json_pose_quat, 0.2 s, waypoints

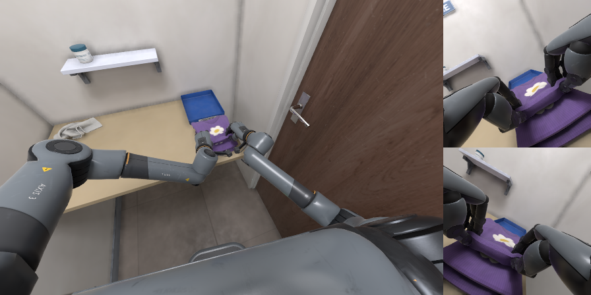R 613 -159 74, 40 25 -88, 89 13 44, 1, tips 16 40 122, 24 58 126, 6 57 126, -13 49 121. L 595 -49 72, 46 -14 -88, -89 -13 -44, 1, tips 20 -33 123, 24 -52 125, 6 -49 124, -13 -47 121. Base. Head -12 52. Camera 124 -15 632, 60 -13 -79, -21 -98 0
{"right": {"position": [0.613, -0.159, 0.074], "rotation": [0.077, 0.618, 0.746, 0.233], "gripper": 0.001, "thumb": [0.016, 0.040, 0.122], "index": [0.024, 0.058, 0.126], "middle": [0.006, 0.057, 0.126], "ring": [-0.013, 0.049, 0.121]}, "left": {"position": [0.595, -0.049, 0.072], "rotation": [0.107, -0.717, 0.652, -0.221], "gripper": 0.001, "thumb": [0.020, -0.033, 0.123], "index": [0.024, -0.052, 0.125], "middle": [0.006, -0.049, 0.124], "ring": [-0.013, -0.047, 0.121]}, "base": [0.000, 0.000, 0.000], "head": [-0.208, 0.908]}

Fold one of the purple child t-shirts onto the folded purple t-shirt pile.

{"right": {"position": [0.607, -0.160, 0.072], "rotation": [0.076, 0.619, 0.746, 0.233], "gripper": 0.000, "thumb": [0.019, 0.055, 0.116], "index": [0.024, 0.044, 0.120], "middle": [0.006, 0.049, 0.122]}, "left": {"position": [0.589, -0.050, 0.069], "rotation": [0.106, -0.717, 0.653, -0.220], "gripper": 0.000, "thumb": [0.023, -0.073, 0.103], "index": [0.022, -0.025, 0.111], "middle": [0.006, -0.038, 0.118], "ring": [-0.012, -0.047, 0.121]}, "head": [-0.211, 0.908]}
